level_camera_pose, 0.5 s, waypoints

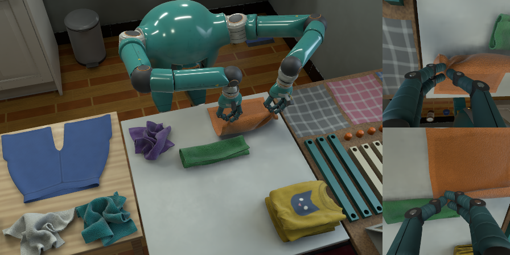R 174 1108 907, 6 100 3, 96 -7 28, 0, tips 0 -6 144, 12 4 144, -12 9 146. L 361 1114 959, -7 100 -1, -96 -7 -27, 0, tips 0 8 144, 12 -8 145, -12 -8 146. Base. Camera 1993, 2 79 61, 100 -2 0
R543777477506600503596493528000t500500500i500500500m500500500 L590778490493600499404493473000t500500500i500500500m500500500 B500500500

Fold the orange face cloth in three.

R543785478506600503596493527000t500502499i500501500m500496498 L590786491492600499404492472000t500490495i500508496m500509496
